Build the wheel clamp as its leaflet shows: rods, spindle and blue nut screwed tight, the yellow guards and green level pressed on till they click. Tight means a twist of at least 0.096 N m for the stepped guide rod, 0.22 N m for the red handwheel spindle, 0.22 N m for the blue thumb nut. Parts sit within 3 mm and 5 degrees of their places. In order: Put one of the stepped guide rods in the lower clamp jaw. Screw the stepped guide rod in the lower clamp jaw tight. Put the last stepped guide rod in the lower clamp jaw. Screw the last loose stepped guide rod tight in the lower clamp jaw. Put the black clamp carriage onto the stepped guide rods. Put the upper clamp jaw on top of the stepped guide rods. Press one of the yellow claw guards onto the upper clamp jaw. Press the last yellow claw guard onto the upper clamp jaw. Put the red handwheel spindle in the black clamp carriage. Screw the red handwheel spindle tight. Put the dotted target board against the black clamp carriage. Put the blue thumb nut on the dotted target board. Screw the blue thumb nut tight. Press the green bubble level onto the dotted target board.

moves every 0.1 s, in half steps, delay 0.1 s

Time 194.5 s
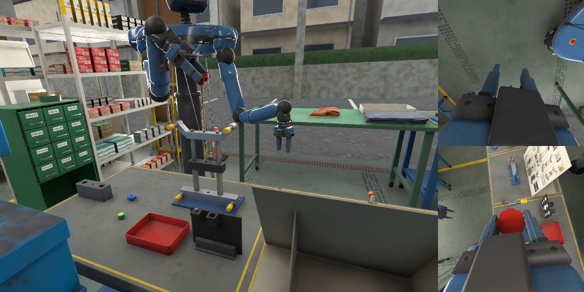C518 R487508451565571473461500408053e431520522 L581609553502600498430503571044e528568612

R501524503
R501526503
R501538503
R501554503
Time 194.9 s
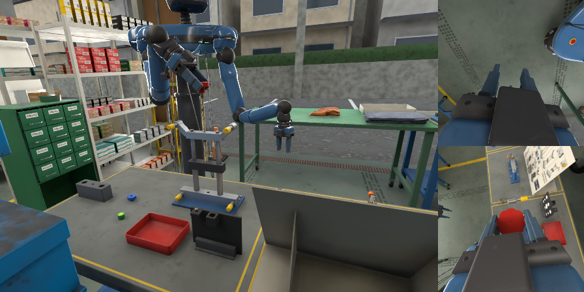C518 R487514451565571472461499408053e430525524 L581609553502600498430503571044e528568612

R500566504
R500572504
R500574504
R500572504
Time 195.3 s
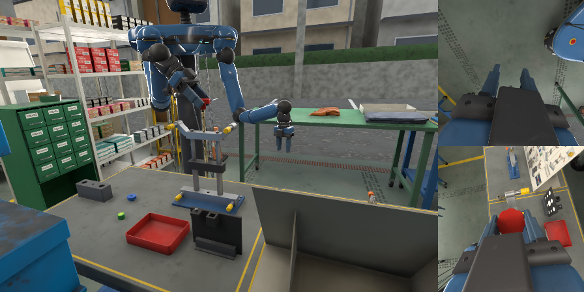C518 R487527451565571472461499408053e429533529 L581609553502600498430503571044e528568612

R500560504
R500544504
R500522504
hold
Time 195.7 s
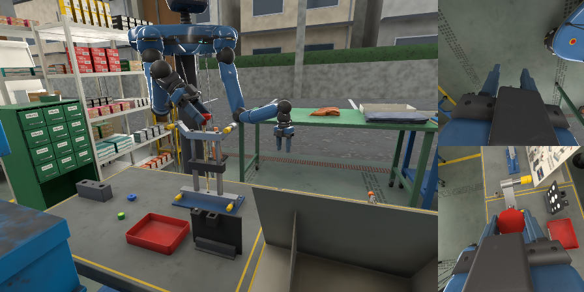C518 R486541451565571472461500408053e427539533 L581609553502600498430503571044e528568612

hold
R501500505
R501504505
R501508505
R501510505
R501510505
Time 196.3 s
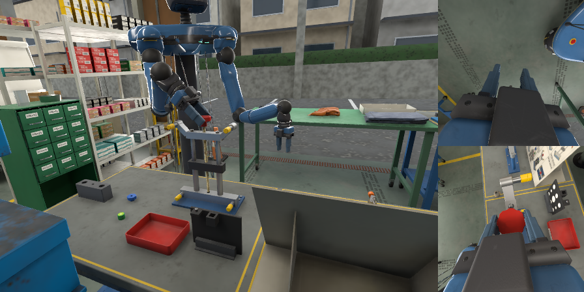C518 R487542451565571472461500408053e427540533 L581609553502600498430503571044e528568612

R500510504
R499512506
R501518505
R500498500503500499500
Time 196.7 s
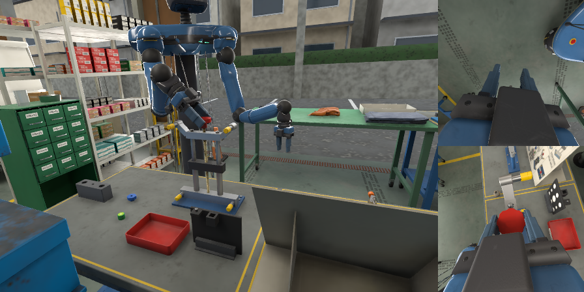C518 R487543451565571472461500408053e427540534 L581609553502600498430503571044e528568612

R500490504
hold
hold
hold
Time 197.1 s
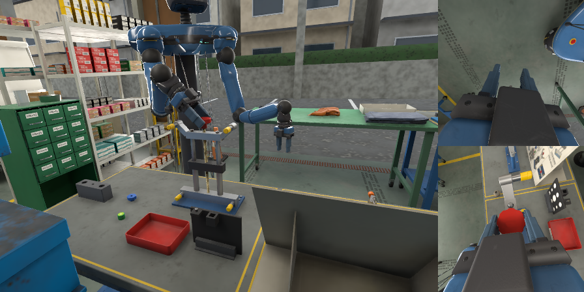C518 R486543450565571472461500408053e427540534 L581609553502600498430503571044e528568612

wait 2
R500500507503498499500
R500504507
R499510509503498499500
R499512509
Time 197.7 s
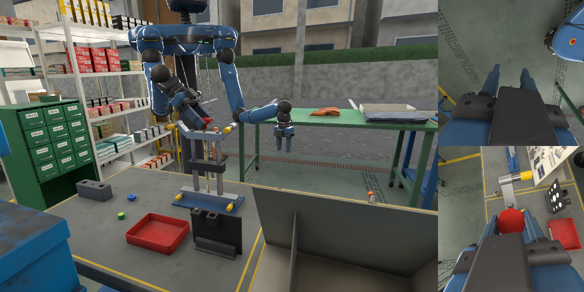C518 R486544451565571473461500408053e427540534 L581609553502600498430503571044e528568612

R499512509
hold
hold
R500496504500500500500
hold
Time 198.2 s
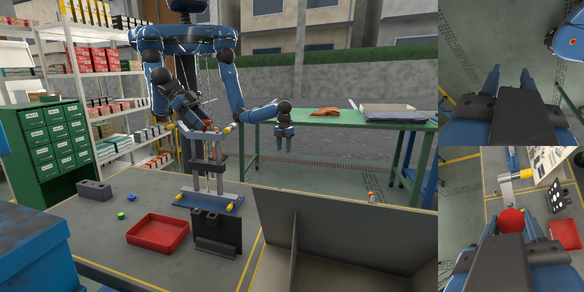C518 R486545450565571473461500408053e427541534 L581609553502600498430503571044e528568612

hold
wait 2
R499496502
hold
hold
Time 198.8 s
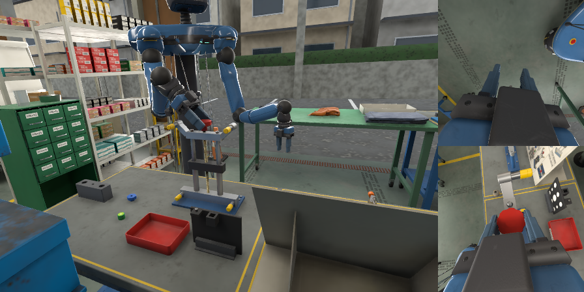C518 R486545450565571472461500408053e427541534 L581609553502600498430503571044e528568612

hold
R499498502
hold
hold
hold
R500498500500500500516
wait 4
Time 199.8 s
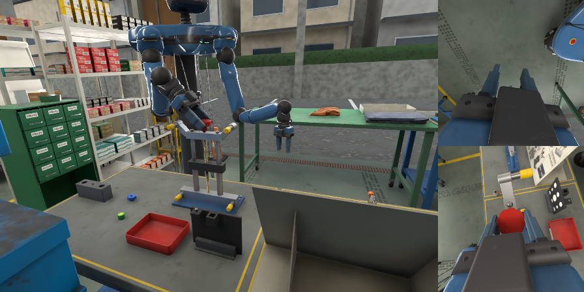C518 R486545450565571472461500408053e427540534 L581609553502600498430503571044e528568612

R499500502
R498502503501498503500
R499504509503490514500
R500504512507482527500
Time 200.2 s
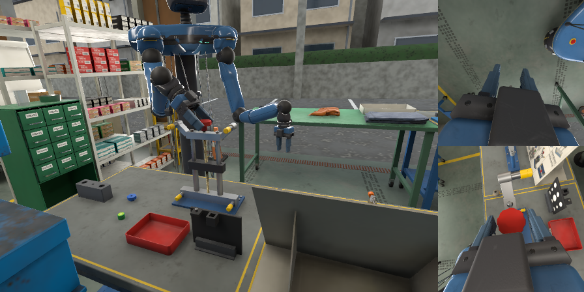C518 R486545450565571473461500408069e427540534 L581609553502600498430503571044e528568612

R499504509509474547500
R497502505509468562500
R496498502510466565500
R495496501511466563496
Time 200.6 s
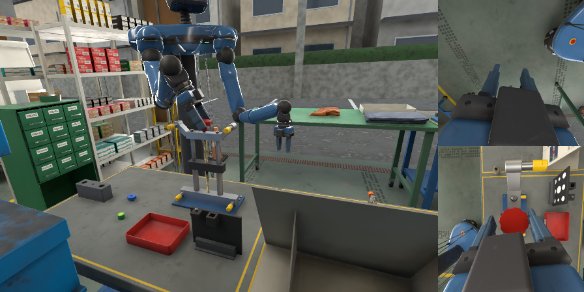C518 R486546452542590488481496402069e435527527 L581608553502600498430503571044e528568612

R492492502506456555500
R492492502502442543500
R496496500498424527500
R498498499498408511500
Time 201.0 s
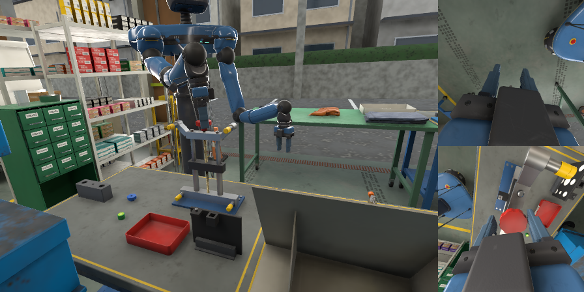C518 R485546452508600500510499401065e446503522 L582609553502600498430503571044e528568612

R498500499499400502500
R500498500499398497500
R502500501501400498500
R500500500500402500500
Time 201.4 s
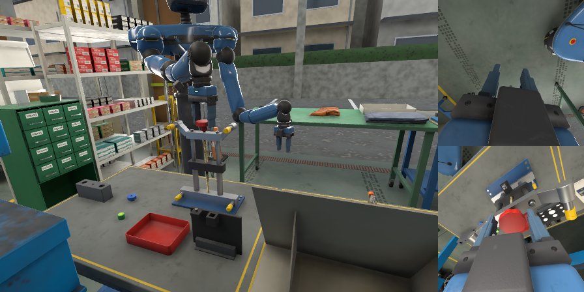C518 R484545452500600501578500438065e448500522 L581609553502600498430503571044e528568612

R500498500498418499500
R500500500498438499500
R500500500500462500500
R499500502500480500460
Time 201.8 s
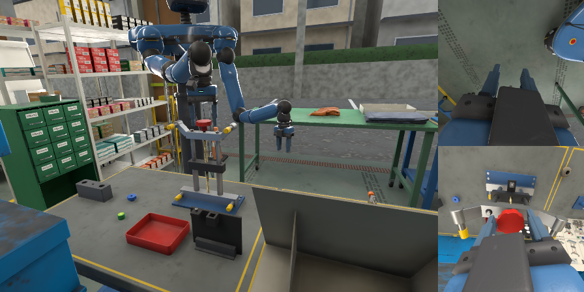C518 R484545452500600500599500489065e448500522 L581609553502600498430503571044e528568612

R500498500500490500460
R500500500500498500460
hold
R503500502501500498460
